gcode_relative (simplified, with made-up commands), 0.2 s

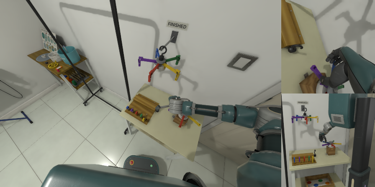R 502 -188 166, 4 -34 -94, 99 10 1, 49, tips 15 16 124, 21 78 125, 4 81 125, -12 80 122, -27 81 109. Base. Camera 127 6 787, 60 8 -80, 13 -99 0

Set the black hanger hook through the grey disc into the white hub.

G91 G1 X6.4 Y18.8 Z-7.4 A5.7 B0.3 C-6.1 S47.6
M100 (thumb) -0.4 0.9 0.0
M100 (index) 0.0 -0.2 0.0
M100 (middle) 0.7 -1.8 0.0
